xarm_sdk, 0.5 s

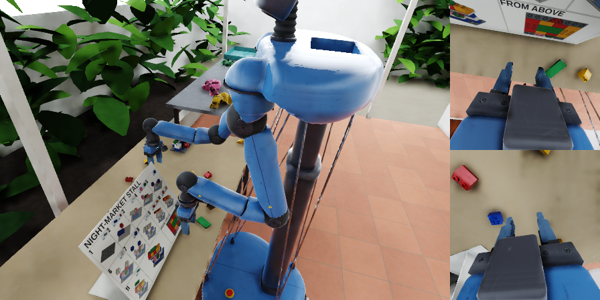R 589 -103 75, 0 0 -100, -20 -98 0, 48. L 261 230 87, 0 0 -100, 0 -100 0, 50. Base. Camera -28 857 898, 21 -81 -55, -96 -28 5
right.set_servo_cartesian([588.6, -102.6, 75.1, 179.7, 0.2, -11.7])
right.set_gripper_position(438)
left.set_servo_cartesian([260.5, 229.9, 86.7, -179.8, 0.1, -0.1])
left.set_gripper_position(451)
base.move(0.0, 0.0, 0.0)

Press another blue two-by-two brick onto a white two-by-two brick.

right.set_servo_cartesian([594.1, -18.8, 60.1, 180.2, 0.1, -15.3])
left.set_servo_cartesian([260.4, 229.8, 86.6, -179.8, 0.1, -0.1])
